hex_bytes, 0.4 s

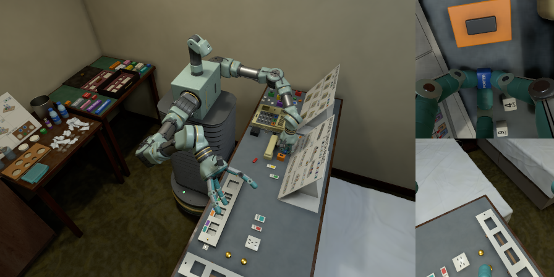R 36 745 457, 51 49 -71, -84 44 -31, 142, tips 0 -82 147, 71 41 147, -71 41 147. L 383 1167 1023, 0 100 0, -99 0 13, 10, tips 0 15 147, 13 -9 146, -8 -5 145. Base. Camera 1182, -4 71 70, 100 6 0

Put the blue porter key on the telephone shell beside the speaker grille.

8008008008008008000008008008008008008008008008007FC801689800800800FFF80081A8138178038097E87EA813800800800
